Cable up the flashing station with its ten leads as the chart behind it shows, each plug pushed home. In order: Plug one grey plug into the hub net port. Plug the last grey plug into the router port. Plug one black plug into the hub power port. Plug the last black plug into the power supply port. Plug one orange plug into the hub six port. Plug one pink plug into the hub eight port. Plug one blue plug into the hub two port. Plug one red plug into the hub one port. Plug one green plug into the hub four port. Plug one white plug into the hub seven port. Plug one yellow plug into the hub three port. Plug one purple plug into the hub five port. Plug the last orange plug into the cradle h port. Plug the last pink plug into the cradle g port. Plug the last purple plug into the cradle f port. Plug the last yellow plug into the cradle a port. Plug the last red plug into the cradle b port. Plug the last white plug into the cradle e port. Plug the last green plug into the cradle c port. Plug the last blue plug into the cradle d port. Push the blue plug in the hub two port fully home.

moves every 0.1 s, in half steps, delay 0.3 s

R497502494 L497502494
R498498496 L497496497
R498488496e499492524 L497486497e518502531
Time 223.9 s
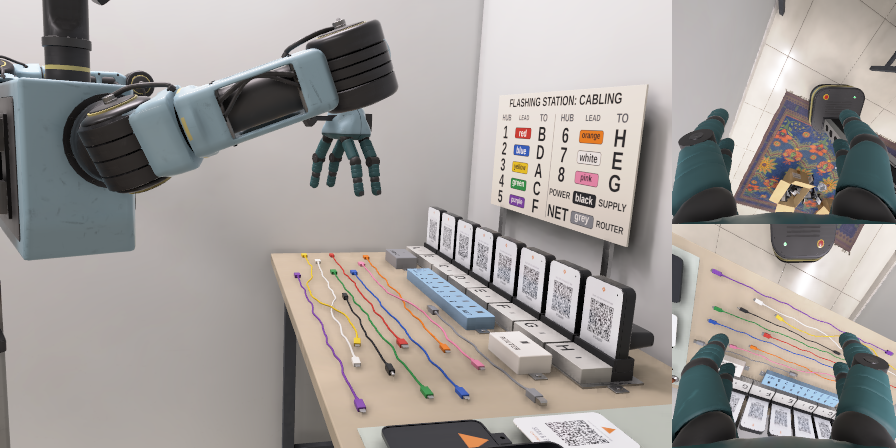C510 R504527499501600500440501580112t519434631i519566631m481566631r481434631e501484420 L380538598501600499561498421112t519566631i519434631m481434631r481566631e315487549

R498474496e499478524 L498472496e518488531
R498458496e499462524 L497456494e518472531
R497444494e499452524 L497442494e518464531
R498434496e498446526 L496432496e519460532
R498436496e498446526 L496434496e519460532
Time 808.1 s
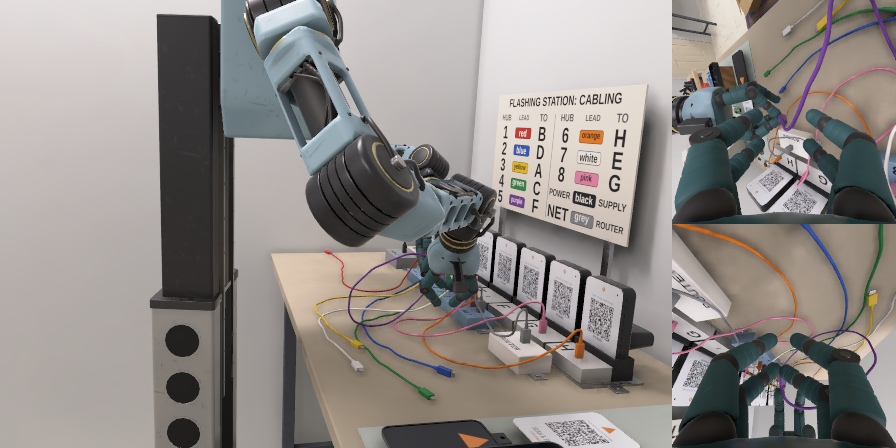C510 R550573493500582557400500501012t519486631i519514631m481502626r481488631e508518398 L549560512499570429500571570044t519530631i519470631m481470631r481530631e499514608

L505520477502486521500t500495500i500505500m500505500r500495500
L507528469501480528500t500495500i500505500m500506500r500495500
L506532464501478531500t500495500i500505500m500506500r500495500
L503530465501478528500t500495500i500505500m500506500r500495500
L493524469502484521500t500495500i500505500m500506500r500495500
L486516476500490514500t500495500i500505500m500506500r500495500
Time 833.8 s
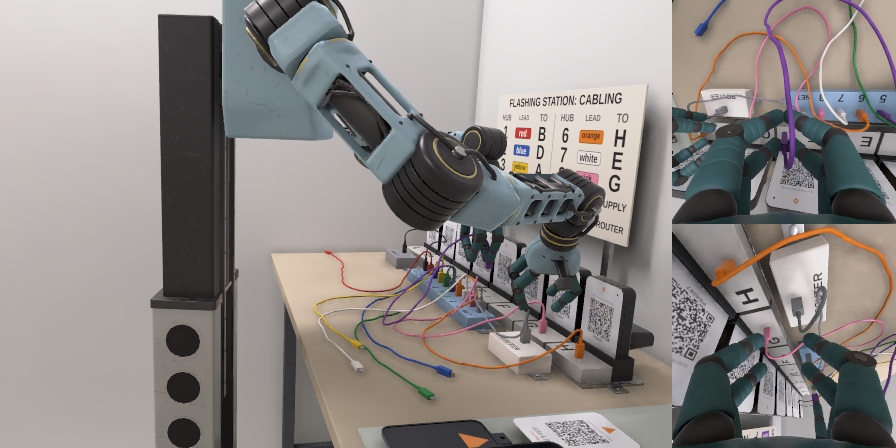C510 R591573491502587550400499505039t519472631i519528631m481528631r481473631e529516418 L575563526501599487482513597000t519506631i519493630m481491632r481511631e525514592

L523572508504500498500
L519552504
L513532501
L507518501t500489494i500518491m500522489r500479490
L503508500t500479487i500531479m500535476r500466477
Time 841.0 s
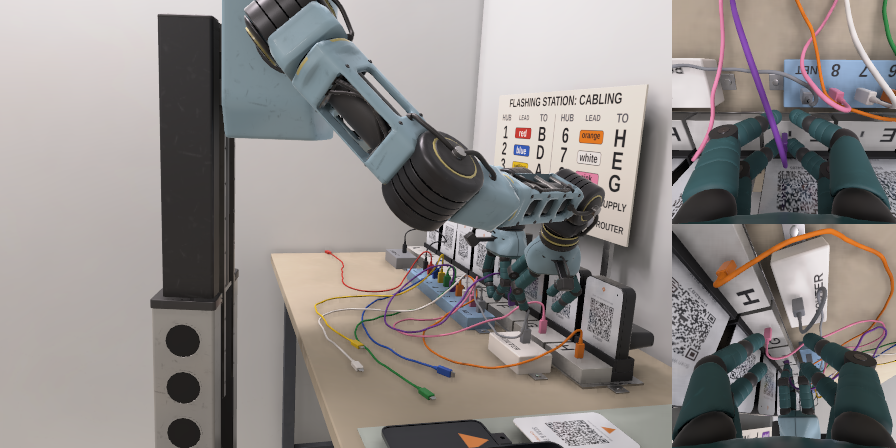C510 R591573491502587550400500505039t519472631i519528631m481528631r481473631e528516418 L587582526500600500479500598011t519515631i519487630m481492631r481509631e531516578

Li500499500
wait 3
L500498503499500501500
L502500504497500506500
L504500507496500507500
L506500508495502511500
L506500511495502511500
L506500511495500511500
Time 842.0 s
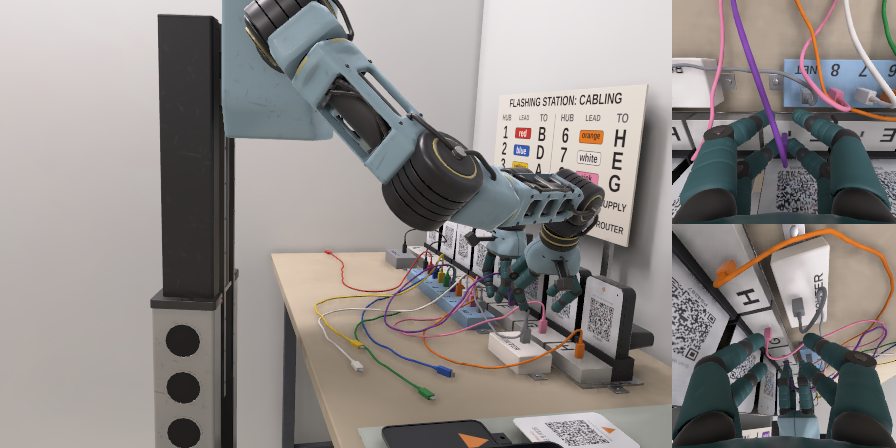C510 R591573491502587550400500505039t519472631i519528631m481528631r481473631e528516418 L587582526499600500479500598016t519516631i519483631m481492631r481509631e531516578

L507500510495500511500
L506502508496500510500
L503506506
L502510504
L500510503
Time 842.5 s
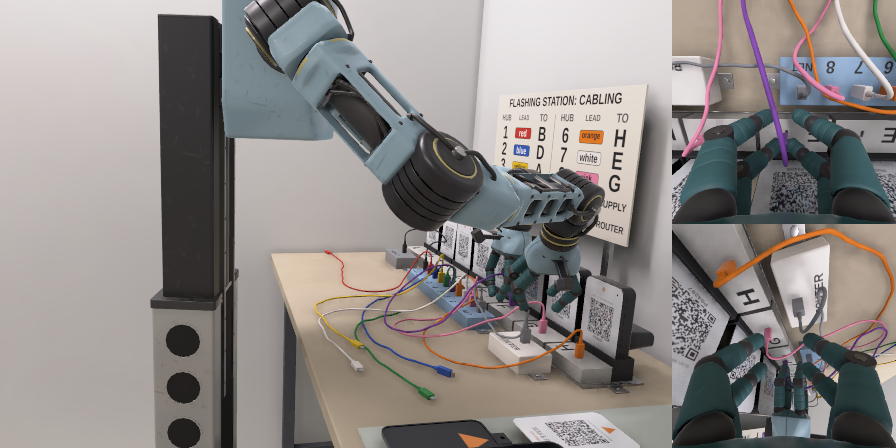C510 R591573491502587550400500505039t519472631i519528631m481528631r481473631e528516418 L588583528491600496480502598017t519516631i519483631m481492631r481509631e533515576

L499512501
L497512500500500500500
L497512500
L497514500
L497516500
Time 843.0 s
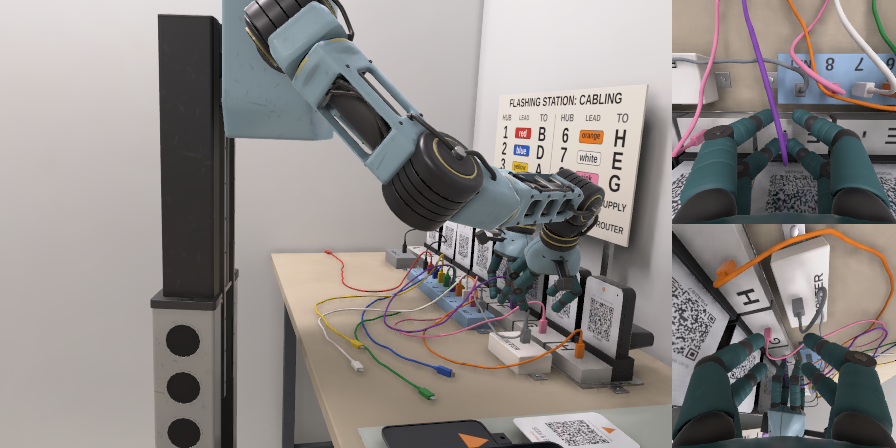C510 R591573491502587550400500505039t519472631i519528631m481528631r481473631e528516418 L589585529488599495480502598017t519516631i519483631m481492631r481509631e534515574

L497518500
L497520500
L496520502
hold
L496514502
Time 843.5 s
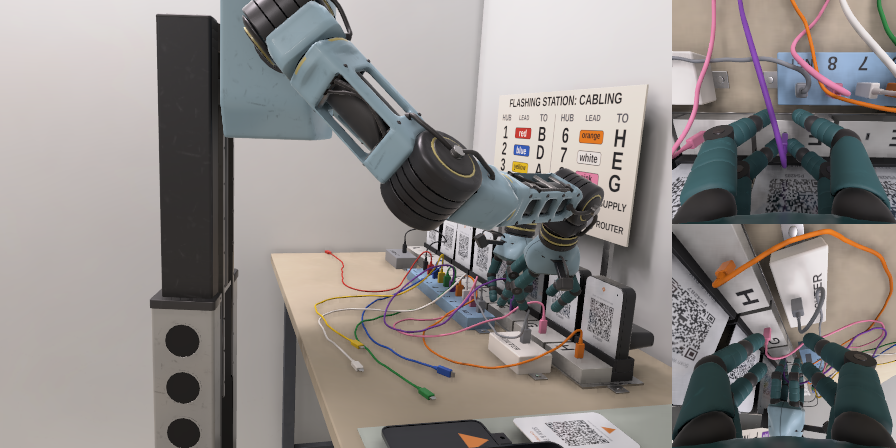C510 R591573491502587550400500505039t519472631i519528631m481528631r481473631e528516418 L589586529488599495480502598017t519516631i519483631m481492631r481509631e534515573

hold
hold
R501482493 L499506501i500501500m500532478r500468479
R498464487 L499500501m500515493r500485493
R482446481496496499500 Lt500501500i500499500m500499500r500501500
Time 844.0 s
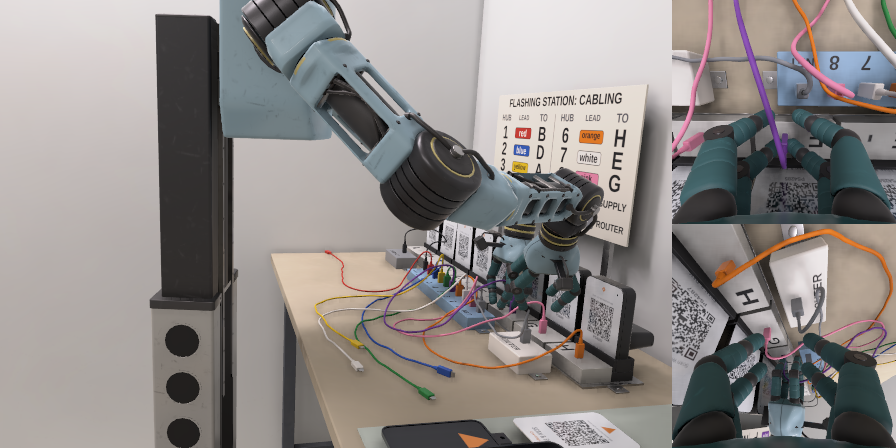C510 R591573491502587550400500505039t519472631i519528631m481528631r481473631e529516418 L589587529489599495480502598017t519516631i519483631m481492631r481509631e533515573

R460444482489492498500 L497500500t500503500i500496500m500497500r500503500
R423466488480484495500 Lt500505500i500494500m500495500r500504500
R391492502473480494500 Lt500512500i500487500m500481499r500517499
R369518511467474494500 Lt500509500i500492500r500518499
R358528517463472493500 Lm500486500r500513500
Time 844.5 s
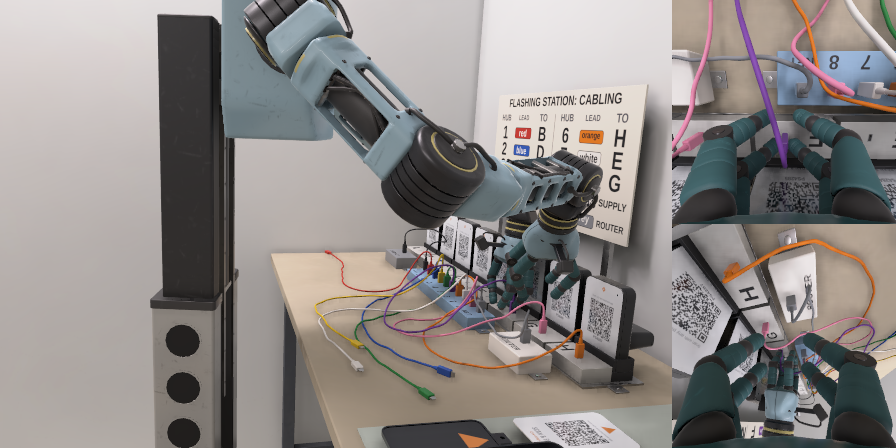C510 R588565488502588547400501503039t519472631i519528631m481528631r481473631e528515414 L589587529488599495480502598020t519518631i519482631m481490631r481512631e534515573

R355534518463472493500 Lm500495500r500505500
R355534518462472491500 L499498501
R352530515462472494500 L499494501r500499500
R352524512460470493500 L499488501
R349516509460470493500 L497472500
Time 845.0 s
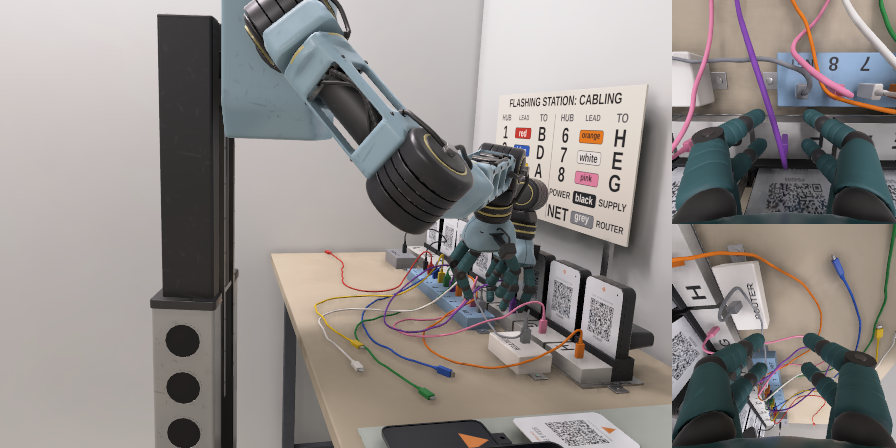C510 R562569489501597526401505485039t519472631i519528631m481528631r481473631e524515409 L589587529488599495480502598038t519527631i519473631m481473631r481528631e533515573

R352514506460470493500e489532550 L496458499
R359524505463472493500 L491438497
R371538506466476493500 L489422498
R397552508473482494500 L483404498
R427558508481486496500 L476392497497500500500
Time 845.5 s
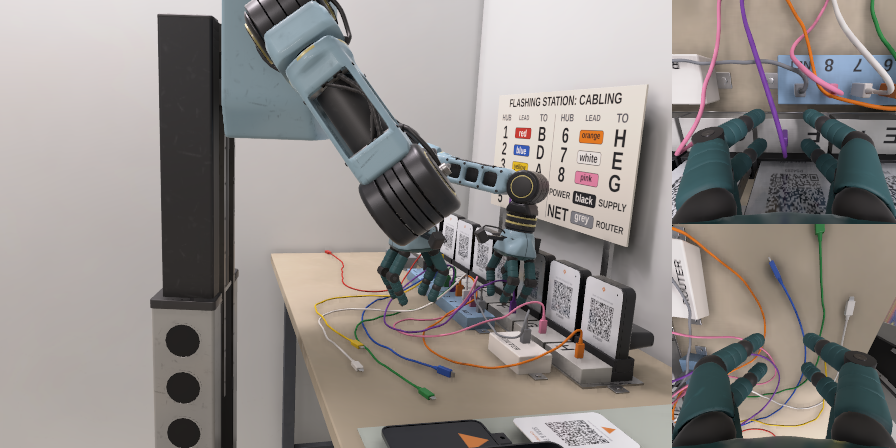C510 R533573491504600500407504465039t519472631i519528631m481528631r481473631e522520414 L589583529488599495480502598038t519527631i519473631m481473631r481527631e534515574

R455552510 L465398497492502500500
R476540511 L452412499483504498500
R489524509 L439436501474506495500
R493514504 L432454502464506491500
R496506502 L427468505459508491500
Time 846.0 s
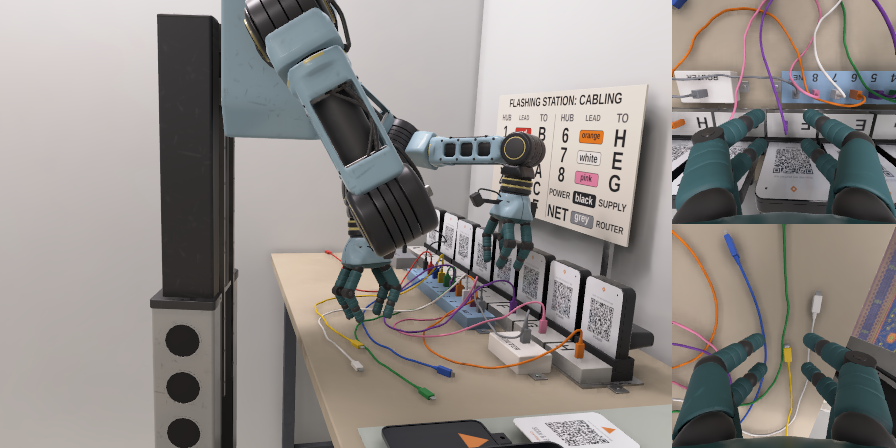C510 R517583492508599485411500454039t519472631i519528631m481528631r481473631e518526424 L585564528489599493480505598038t519527631i519473631m481473631r481527631e533512581

L424472505454508490500
L422474504454510490500
L422474504454510490500
L424476503454510490500
L424476503454508490500
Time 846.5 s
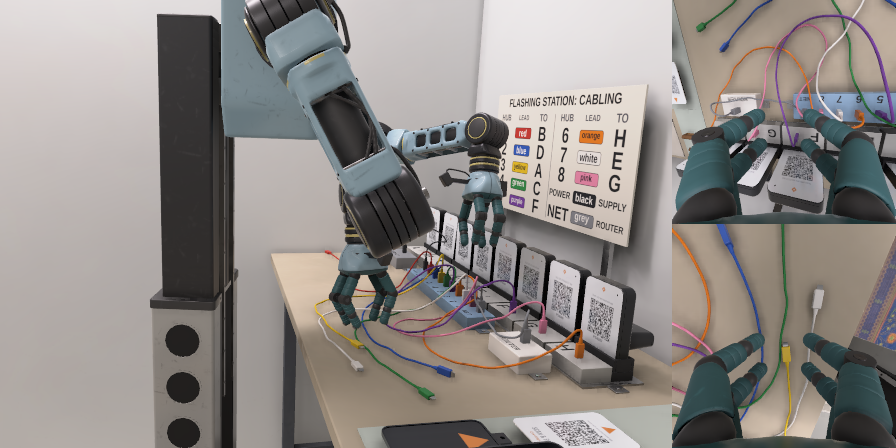C510 R516586493508599485411500454039t519472631i519528631m481528631r481473631e517527426 L571555528494595469486530594038t519527631i519473631m481473631r481527631e521514596

L424476503454508490500e409460568
L427476502456508492500
L438480502462508491500
L453484500470506494500
L473490499481504496500
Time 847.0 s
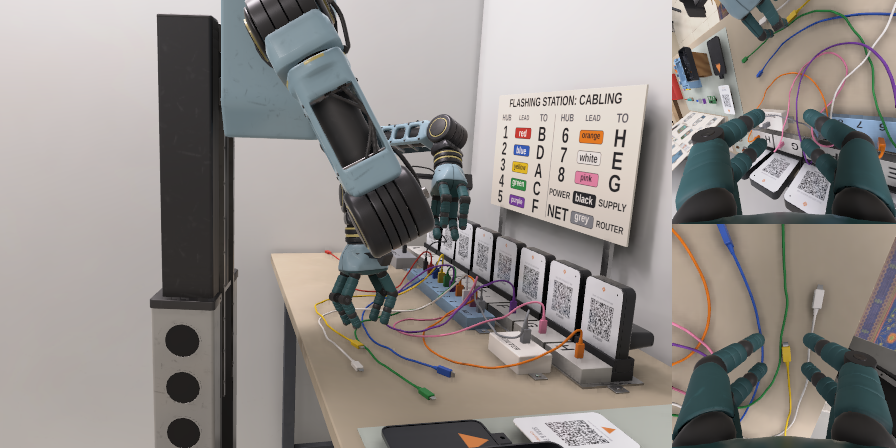C510 R516586493508599485411500454039t519472631i519528631m481528631r481473631e517527426 L557550529498581442495558581039t519527631i519473631m481473631r481527631e502510611

L487496499
L494498497
hold
hold
hold
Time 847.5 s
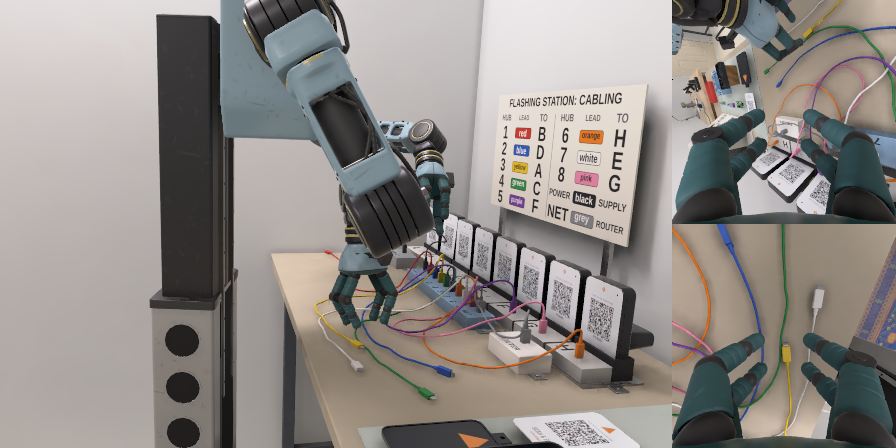C510 R516586493508599485411500454039t519472631i519528631m481528631r481473631e517527426 L550547529499571429499571571039t519527631i519473631m481473631r481527631e492503618

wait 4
R498504496500498500500t500511500i500489500m500489500r500511500
R500510494500496500500t500507498i500489498m500490498r500511498 L497498497
R501520490500492500500t500504500i500496500m500497500r500504500
R501526487499488499500t500504500i500495500m500496500r500504500
R501530487499488499500t500503501
R500530489500490500500t500504500
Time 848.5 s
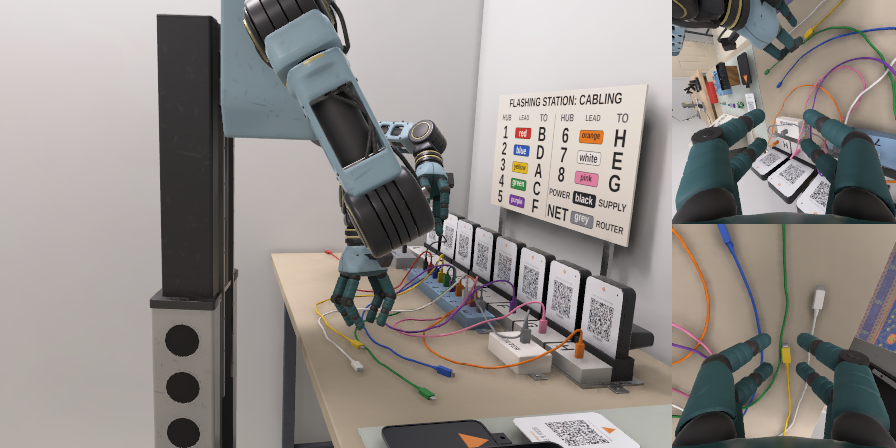C510 R516587493508599485412500453024t519480630i519520630m481520630r481481630e517527425 L549547529499570429499571570039t519527631i519473631m481473631r481527631e492503618

R500528494500494500500t500507498i500489497m500490497r500511497
R498524496t500516493i500477489m500477490r500524489
R499522499t500500501i500501501m500500501r500499501
R497518497t500495502i500508503
R499514499t500492503r500489504
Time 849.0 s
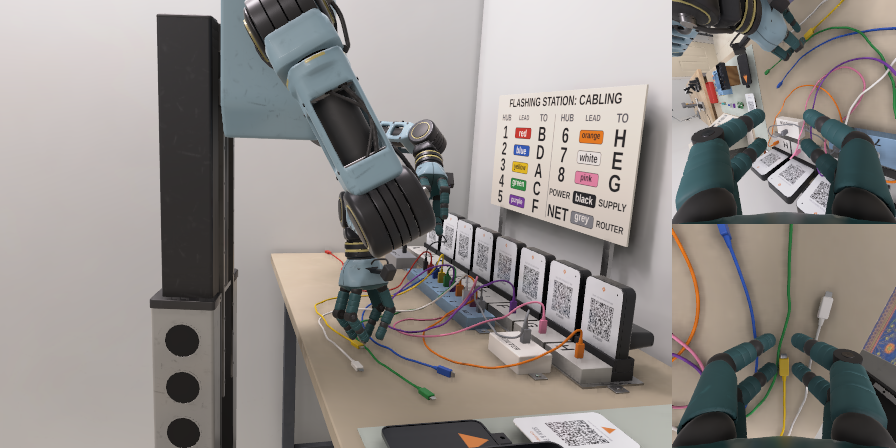C510 R516593491509598485415500447011t519486630i519513630m481514630r481487630e517527424 L549547529499570429499571570039t519527631i519473631m481473631r481527631e492503618

R499510499
R499506499
hold
hold
hold
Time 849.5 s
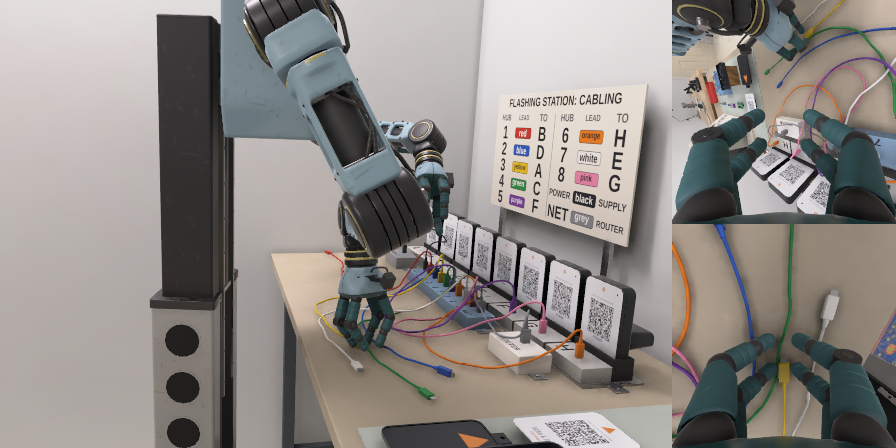C510 R516596491509598485415500447016t519484631i519516631m481516631r481484631e517527425 L549547529499570429499571570039t519527631i519473631m481473631r481527631e492503618

hold
Rm500492500r500508500
Rm500484494r500516494
Rm500484494r500516494
Rm500485493r500515493
Rm500485492r500515492
Rm500487493r500514492
hold
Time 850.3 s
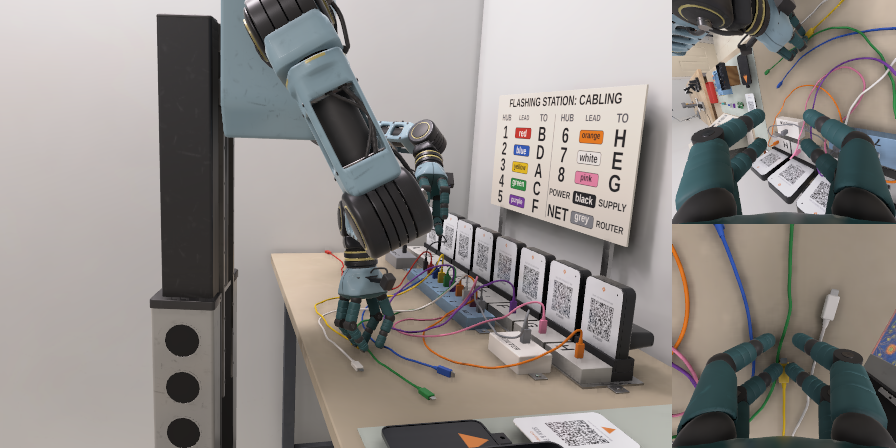C510 R516596491509598485415500447017t519484631i519516631m481506629r481493628e517527425 L549547529499570429499571570039t519527631i519473631m481473631r481527631e492503618

Rm500485492r500515492
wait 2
R499494499 Lt500503500i500497500m500497500r500503500
R499488499
R501474499503500500500
R507462498504502501500 Li500499500
R523450499511508502500
R540444499519514506500
R558440499526518508500
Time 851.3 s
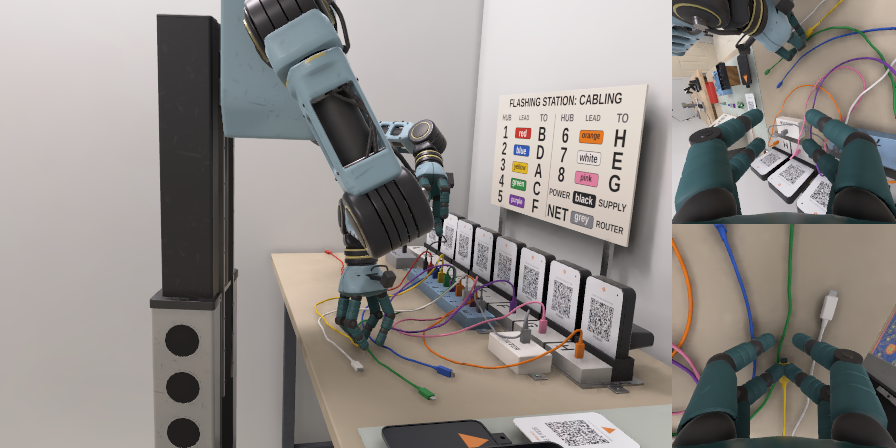C510 R516594491509598485415500447017t519484631i519516631m481506629r481493628e517527424 L549547529499570429499571570043t519530631i519470631m481471631r481530631e492503618

R566438499530522509500
R572440499533524509500
R569446499536524509500
R562458498537526510500
R555470500539526511500
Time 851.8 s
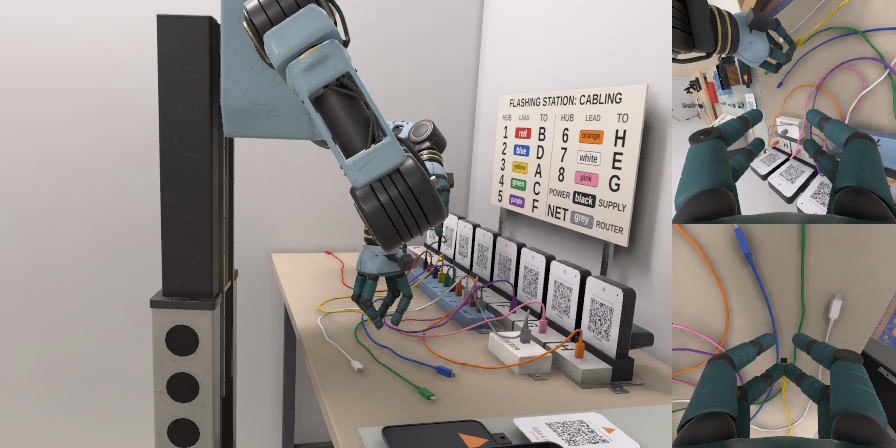C510 R524584492504600497411503455017t519483631i519516631m481506629r481493628e520523417 L549547529499570429499571570044t519530631i519470631m481470631r481530631e492503618

R549482497539526511500
R547488497540526510500 L498502496
R547490497540528510500 L497510483
R547492497540528510500 L493522466
R544492497540528510500 L488538442500500497500
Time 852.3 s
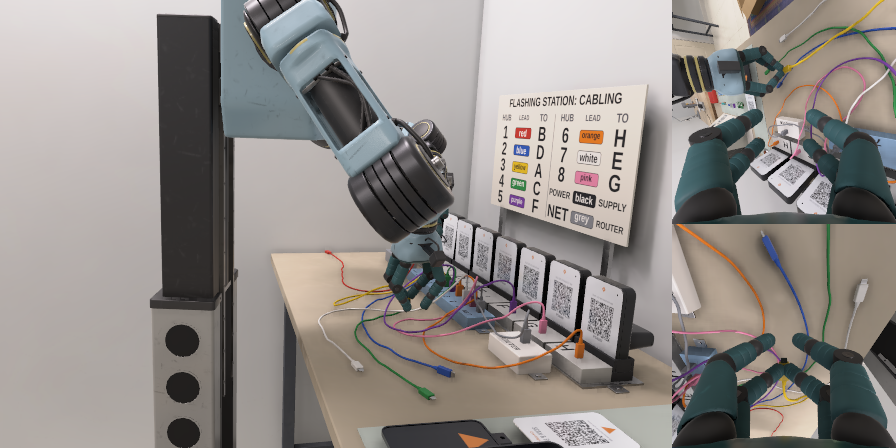C510 R537575492499598522404505472017t519483631i519516631m481506629r481493628e518518406 L549547529499570429499571570044t519530631i519470631m481470631r481530631e492503618

R541492497538526509500 L486552424
R535494497533522509500 L490552422
R527494498524518506500 L499546434
R516496498516512504500 L504534455501500499500
R506498500 L506522473
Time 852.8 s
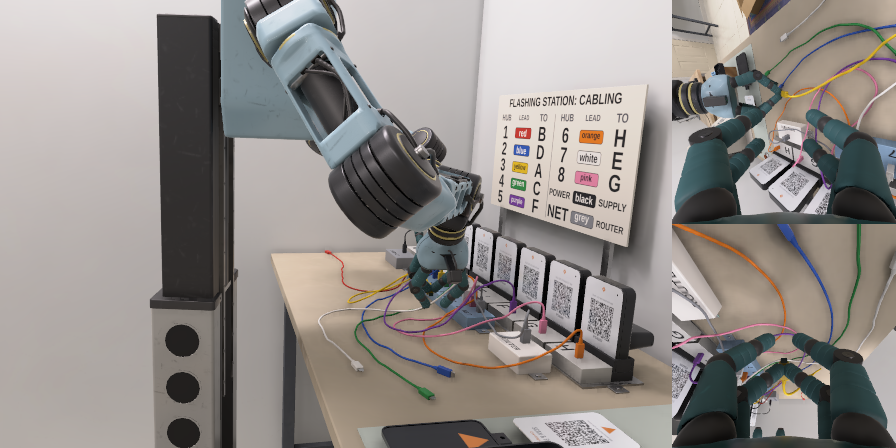C510 R546574493498588548400502492017t519483631i519516631m481506629r481493628e513515399 L548552522499570429500571570044t519530631i519470631m481470631r481530631e493510613

L502512486
hold
hold
hold
hold
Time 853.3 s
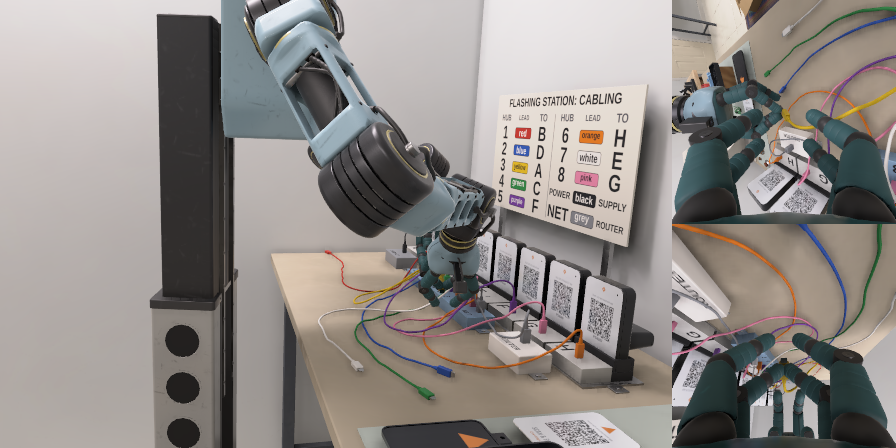C510 R550573493500582557400500501017t519483631i519516631m481506629r481493628e511514397 L549560512499571429500571571044t519530631i519470631m481470631r481530631e496518606

hold
L499500501
hold
hold
L499500501
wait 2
L498506496494500500500t500495500i500505500m500505500r500495500
L500516489487500502500
L499530480476500502500t500495500i500505500
L499542472468500502500t500495500i500505500m500505500r500496500
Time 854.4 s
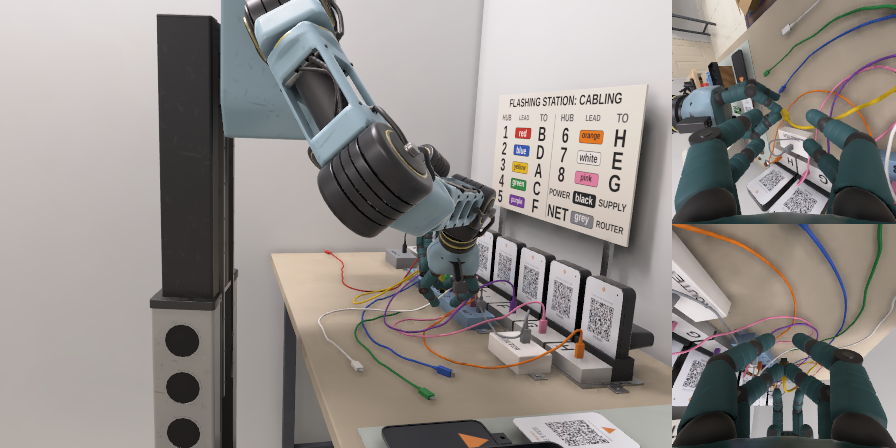C510 R550573493500582557400500501017t519483631i519516631m481506629r481493628e511514397 L549560512499571429500571571044t519530631i519470631m481470631r481530631e496518606

L498546470466500501500t500495500i500505500m500505500r500496500
L493542472469500501500t500495500i500505500m500505500r500496500
L486532476t500495500i500505500m500505500r500496500
L482520481489498500500t500495500i500505500m500505500r500496500
L483512486t500495500i500505500m500505500r500496500
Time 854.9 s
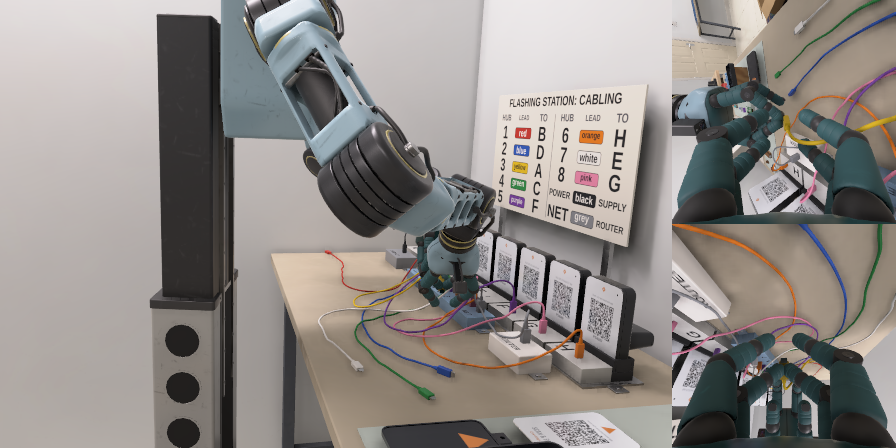C510 R550573493500582557400500501017t519483631i519516631m481506629r481493628e511514397 L549566507498557418499582557028t519522631i519478631m481477631r481523631e493521602

L484506491497500500500t500495500i500505500m500505500r500496500
Lt500495500i500505500m500505500r500496500
Lt500495500i500505500m500505500r500496500
Lt500495500i500505500m500505500r500496500
Lt500495500i500505500m500505500r500502500
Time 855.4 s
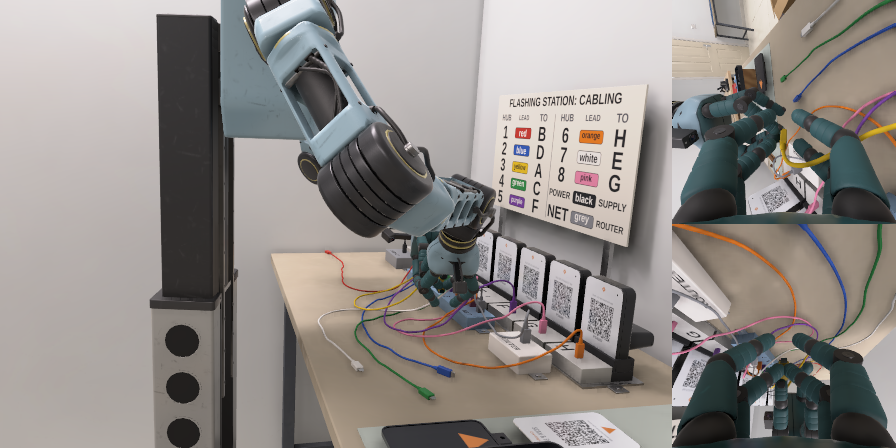C510 R550573493500582557400500501017t519483631i519516631m481506629r481493628e511514397 L546570504498551414499586551014t519514631i519485631m481484631r481518631e490524599

Lt500495500i500505500m500505500
Lt500495500i500505500m500499500
Lt500495500i500505500m500498500
Lt500499499i500501499m500502499r500499500
Lt500497498i500506497m500508498r500494499
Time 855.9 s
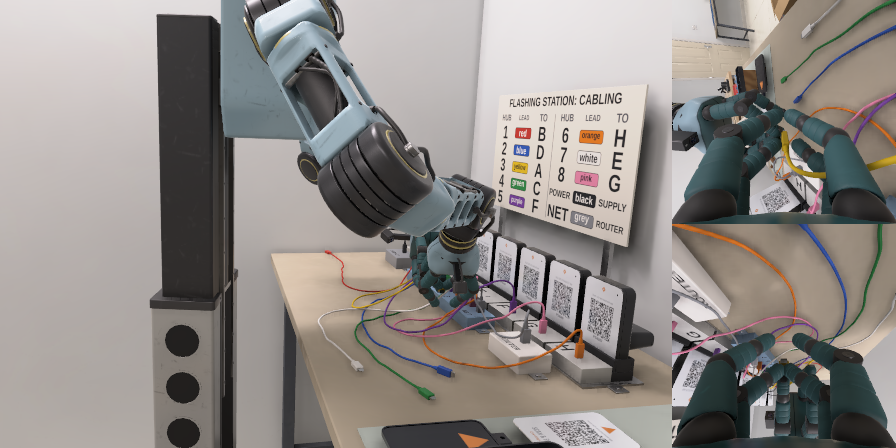C510 R550573493500582557400500501017t519483631i519516631m481506629r481493628e511514397 L546570504498550414499586550000t519507631i519491631m481491631r481517631e490524599

Lt500496498i500506497
Lr500495499
hold
Lt500497499
hold
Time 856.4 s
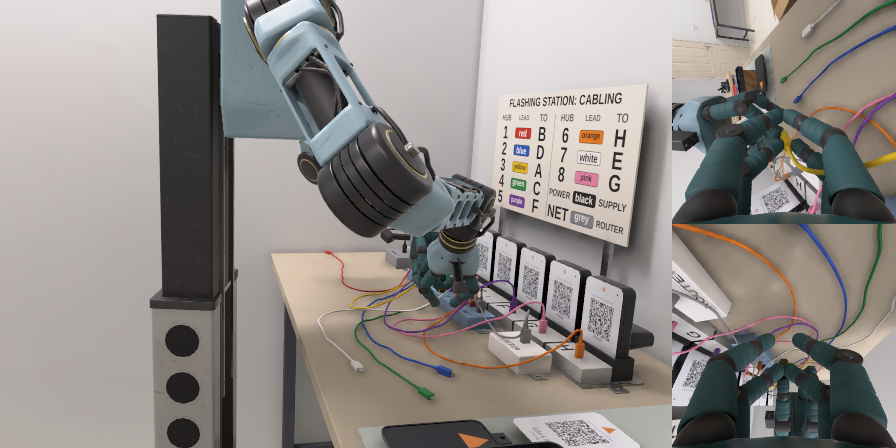C510 R550573493500582557400500501017t519483631i519516631m481506629r481493628e511514397 L546570504498550414499586550000t519505631i519493631m481494631r481515631e490524599

hold
hold
Li500505498
hold
hold
Lt500498499
Li500504498
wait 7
L497498497
hold
L497496494
hold
L498496496
hold
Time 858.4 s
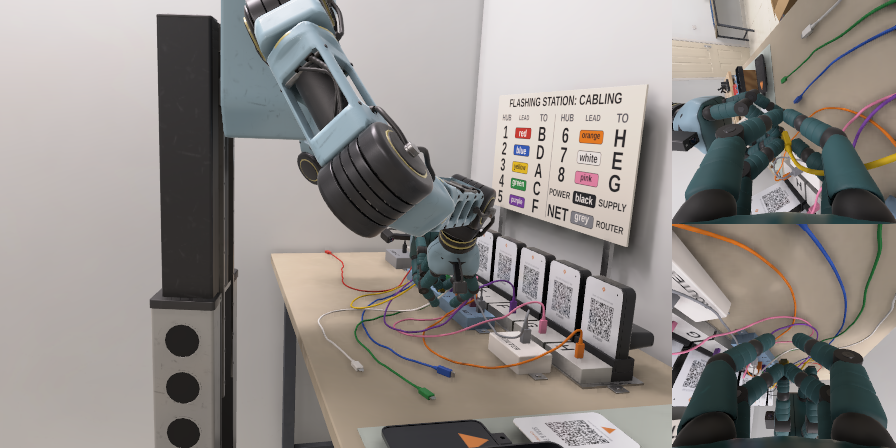C510 R550573493500582557400500500017t519483631i519516631m481506629r481493628e511514397 L546570504498551414499586551000t519505631i519493631m481494630r481515631e490524599

L498498496t500498499
hold
hold
hold
Rm500488494r500511494
Rm500496498r500504498 Li500503498
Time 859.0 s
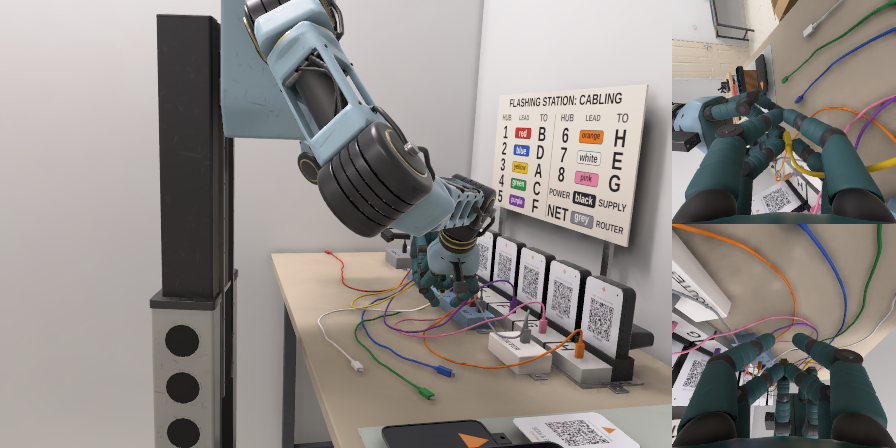C510 R550573492500582557400500501017t519483631i519516631m481506629r481493628e511514396 L546570503498551414499586551000t519505631i519493631m481495630r481516631e490524599

Rt500499500i500501500m500501500r500499500 Lt500499499
Rt500496500i500504500m500504500r500497500
Rt500488500i500512500m500518502r500483502
Rt500490500i500510500m500519502r500482502 Lt500498499
Rr500484502
hold
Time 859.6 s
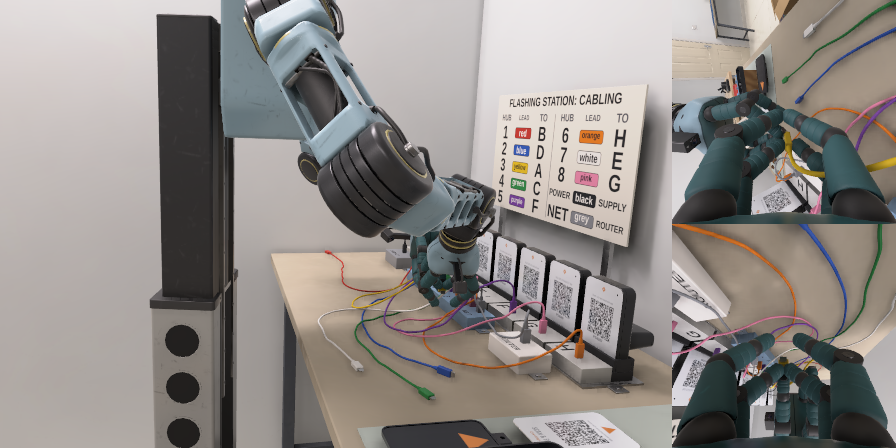C510 R550573493500582558400500501019t519482631i519517631m481507629r481492629e511514397 L546570503498550414499586551000t519506631i519492630m481495630r481516631e490525599

Rm500504500
Rr500498500
hold
Rm500501500r500499500
hold
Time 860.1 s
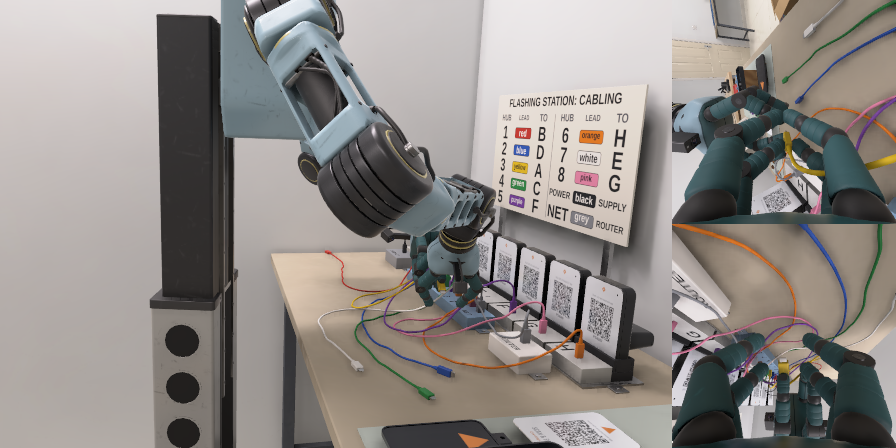C510 R550573493500582557400500501039t519472631i519527631m481527631r481474631e511514397 L546570503498550414499586550000t519506630i519492630m481495630r481516631e490525599

Li500504499
R499498499
R498494493
R498490484
R499482472
R499476460 L497498500
R497472445493500499500 L497494500507500498500
R496470431484500499500 L497490503516502498500
R496470414472500501500 L497482506525504496500
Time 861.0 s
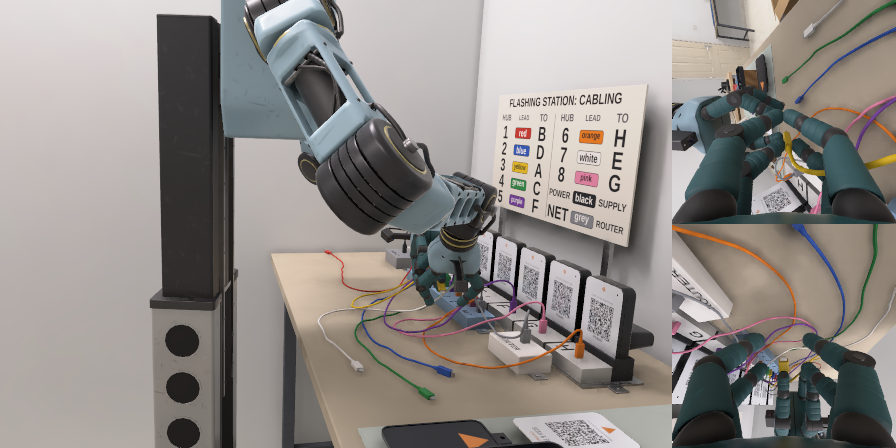C510 R550572491500582557400500501039t519472631i519527631m481527631r481473631e510513395 L546570503498550414499586550000t519506630i519493630m481495630r481516631e490525599

R495472403460500501500 L497476509534508496500
R495474394455500501500 L497472509541508494500
R495476394452500502500 L497470509544508494500
R496480408458498501500 L497470509547508494500
R495484429466498501500 L499470510547508494500
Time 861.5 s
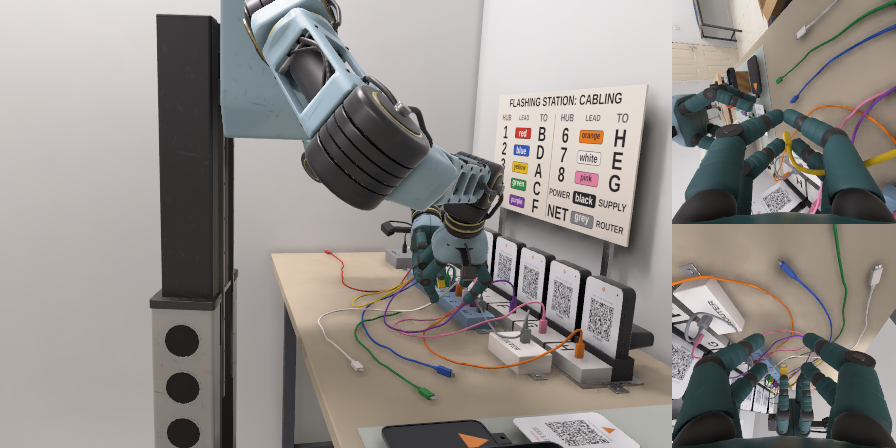C510 R550566476501588547400500501039t519472631i519527631m481527631r481473631e508505387 L546568503497560420501580560000t519506630i519493630m481495630r481516631e493523600

R496490458 L499470510547508494500
R496494477489500500500 L497470509545508493500
L497474509538508494500
L497480506531506496500
hold
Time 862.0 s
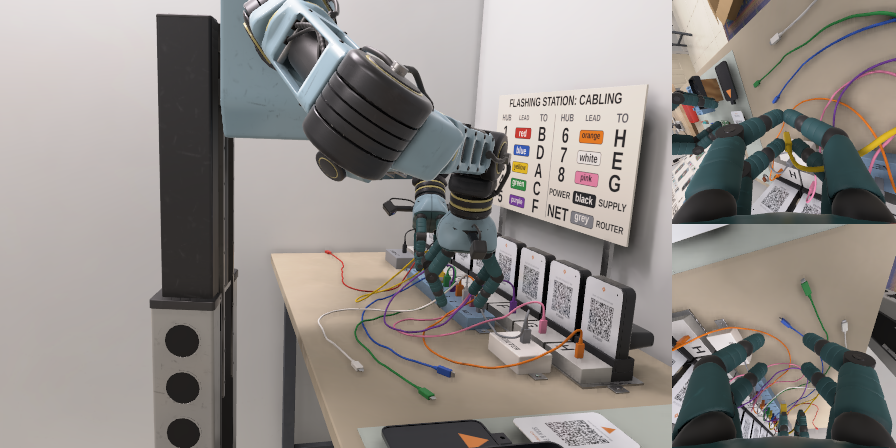C510 R549562459500597523400500500039t519472631i519527631m481527631r481473631e507498383 L545562506496582442508558581000t519506630i519493630m481494630r481516631e502522599

L497494503
hold
L499498501
hold
Li500503499
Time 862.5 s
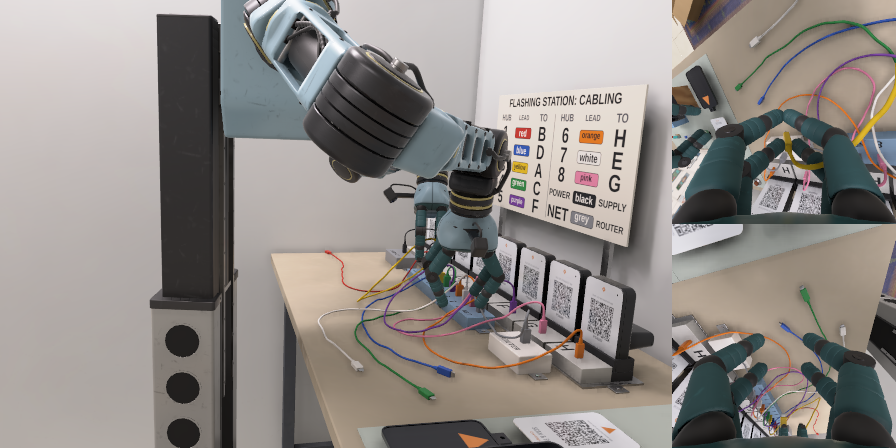C510 R549562457500598521400500500039t519472631i519527631m481527631r481473631e507498383 L545559507496591459512541590000t519506630i519493630m481494630r481516631e510522595

B501502504
B502509515
Li500503498 B505520531
Lt500494497i500510495m500509495r500489496 B507530547
Lt500483491i500525485m500524485r500474487 B509537559
Lt500475483i500536472m500535472r500462475 B509543568
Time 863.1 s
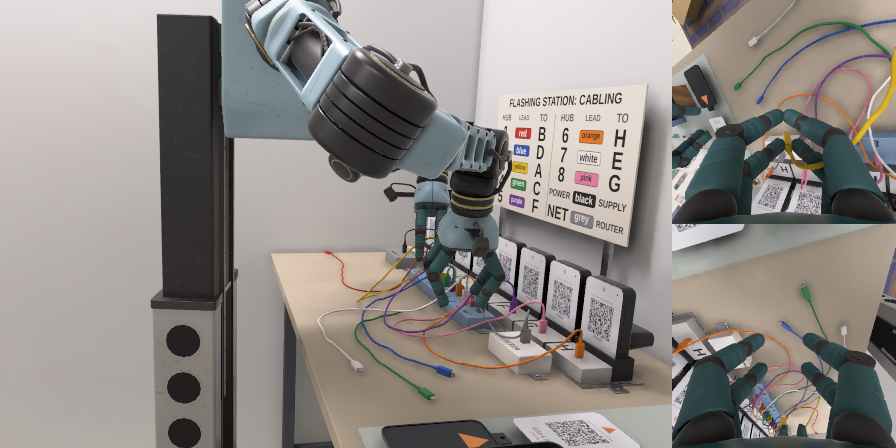C510 R550562459500598521400500499039t519472631i519527631m481527631r481473631e510498385 L546559509497592460511540591000t519506630i519493631m481494630r481516631e509522597

Lt500475483i500536471m500535472r500462474 B510546572
Li500536471 B509545572
B509541567
Lt500475484i500537471 B508536558
B507528545
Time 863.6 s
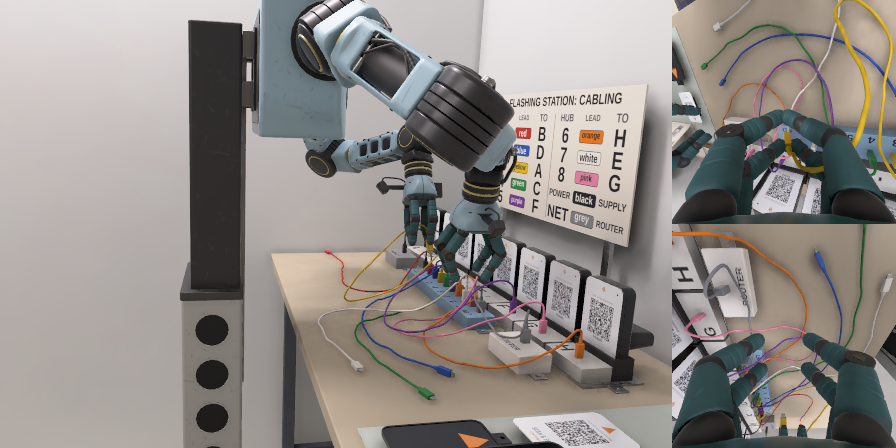C510 R560562498495598520403500478039t519472631i519527631m481527631r481473631e536498416 L546559546505591460492541591000t519504629i519494630m481496629r481514630e490522623

B504519529
R500500494 B502508513
hold
Lt499476484i500536471
Lt499481487i500530478m500529479r500469480
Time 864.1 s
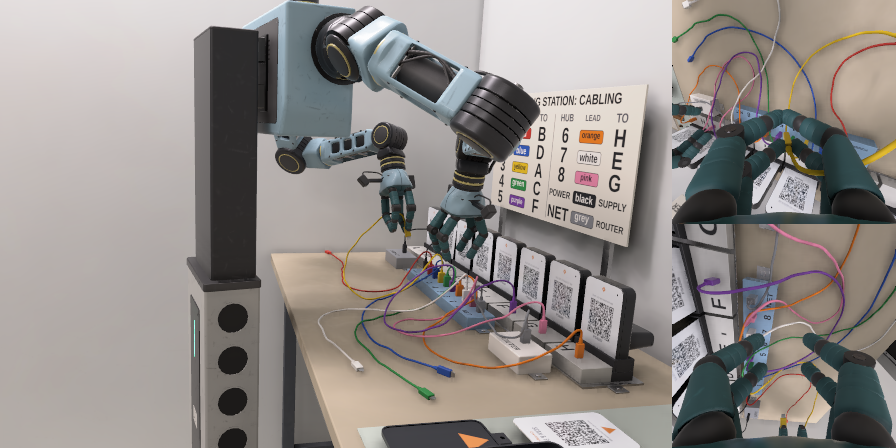C510 R561562533492598518408500460039t519472631i519527631m481527631r481473631e554498447 L538559578513591461475541588000t519503629i519494630m481496629r481513630e470522642

Lt500487492i500522486m500521487r500477488
Lt500494496i500513493m500513493r500485494
Lt500500499i500503498m500504498r500495498
Lt500502500i500500499m500502499r500498499
Li500499499m500502499
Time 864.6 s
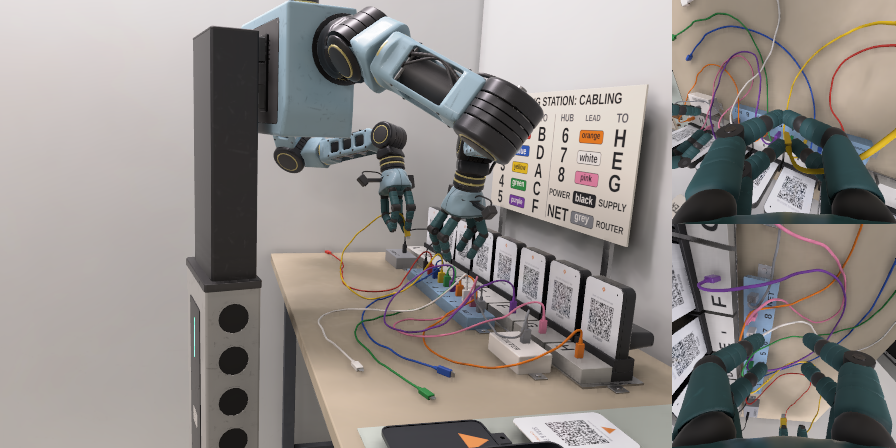C510 R562562533491598519409500459039t519472631i519527631m481527631r481473631e554498448 L538559577513591462474540588000t518504629i519494630m481496630r481514630e470522642

hold
Lt500495498i500507496m500509496r500489496
Lt500485491i500522486m500524485r500474486
Lt500477484i500533473m500535472r500462474
Lt500483489i500527481m500530479r500468481
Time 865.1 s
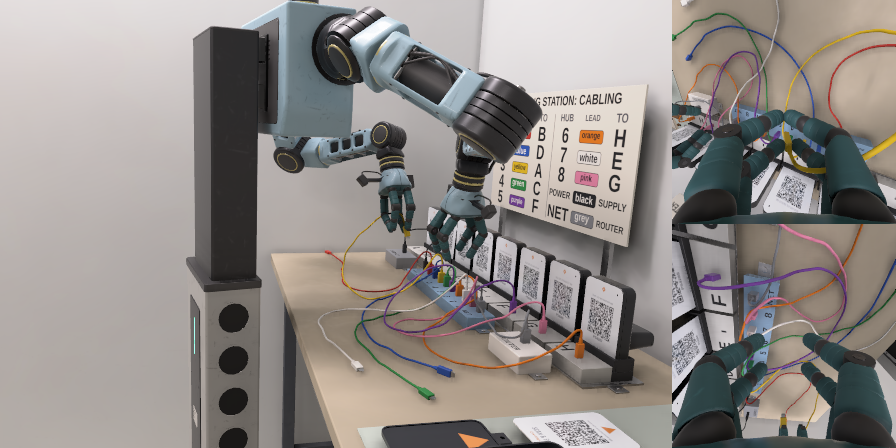C510 R562562533491598519409500459039t519472631i519527631m481527631r481473631e554498448 L538559577513591462474541588000t519507630i519492629m481494630r481515631e470522643

Lt500490494i500518489m500522487r500477488
Lt500496498i500509495m500513493r500486494
Lt500502501i500499500m500504498r500495498
Lt500504501i500496501m500502499r500498499
Lt500503501i500497501r500497499
Lt500499499i500503499m500508497r500491497
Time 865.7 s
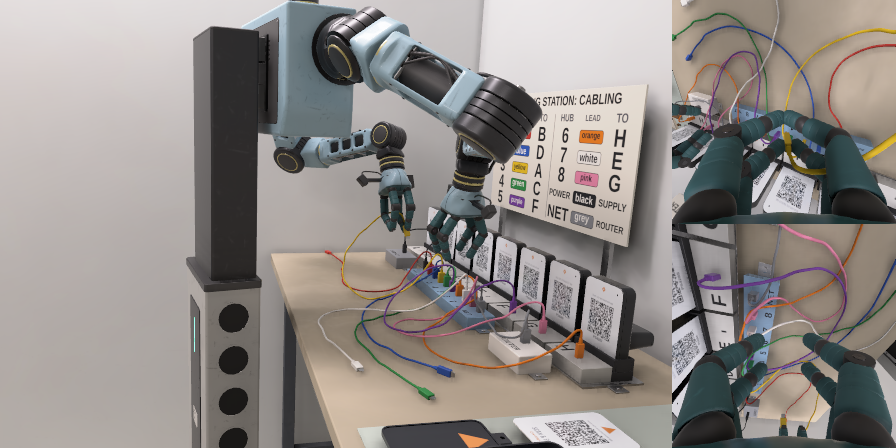C510 R562562533491598519409500459039t519472631i519527631m481527631r481473631e554498448 L538559577513591462474541588000t519505628i519494628m481496630r481514630e470522643

Lt500486492i500520488m500522486r500476488
Lt500476485i500533476m500534474r500463476
Lt500479487i500530477
Lt500486492i500521485m500526482r500472484
Lt500492496i500513492m500518489r500480490
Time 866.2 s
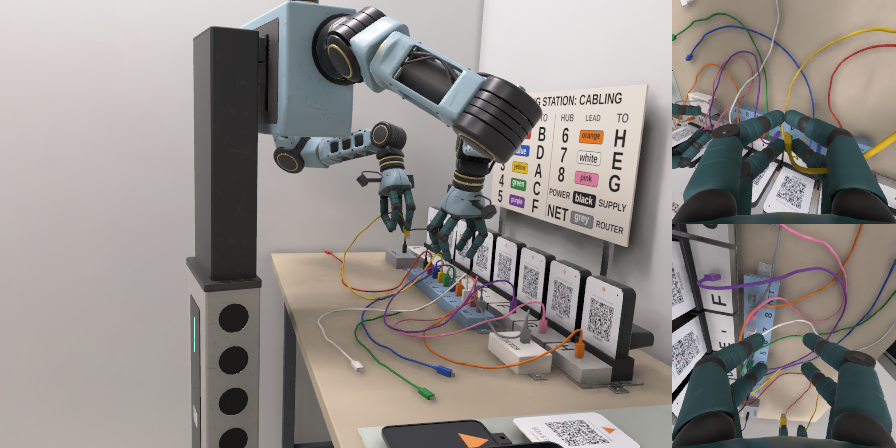C510 R562562533491598519409500459039t519472631i519527631m481527631r481473631e554498448 L538559577513591462474541588000t519506628i519494627m481495630r481514630e470522642

Lt500499500i500504498m500510496r500489496
Lt500504502i500496502m500501499r500498499
Lt500504502i500496502m500502499
Lr500497499
Lt500493497i500510495m500514493r500485494
Lt500481489i500526483m500528481r500470483
Lt500475483i500534473m500536471r500461473
